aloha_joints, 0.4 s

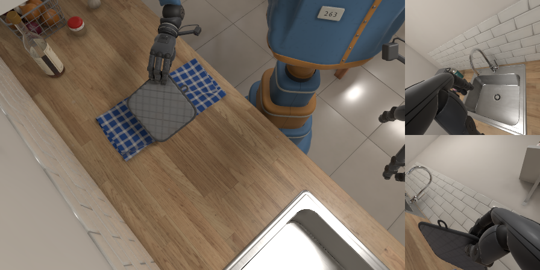R joints 35 111 -108 124 -80 -67 162, 271 -536 193, 70 -11 -71, 70 -11 70, 4, tips 17 39 122, 25 60 124, 6 60 124, -14 59 120. L joints 88 -3 -50 75 37 -108 53, 563 -27 452, 1 0 -100, -100 0 -1, 96, tips 17 13 122, 29 -105 124, 6 -107 125, -18 -107 121. Torso joints 536. Camera 784 -379 990, -38 -2 -92, -6 100 0
[1.533, -0.047, -0.877, 1.307, 0.637, -1.893, 0.920, 1.00, 0.017, 0.013, 0.122, 0.029, -0.105, 0.124, 0.006, -0.107, 0.125, -0.018, -0.107, 0.121, 0.604, 1.941, -1.884, 2.171, -1.403, -1.165, 2.822, 0.04, 0.017, 0.039, 0.122, 0.025, 0.060, 0.124, 0.006, 0.060, 0.124, -0.014, 0.059, 0.120, 0.536]

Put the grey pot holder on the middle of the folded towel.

[1.533, -0.048, -0.877, 1.305, 0.637, -1.891, 0.919, 1.00, 0.017, 0.013, 0.122, 0.029, -0.107, 0.124, 0.006, -0.107, 0.125, -0.018, -0.107, 0.121, 0.574, 1.903, -1.977, 2.024, -1.489, -1.269, 2.958, 0.00, 0.020, 0.055, 0.116, 0.024, 0.043, 0.117, 0.006, 0.052, 0.120, -0.014, 0.057, 0.119, 0.536]
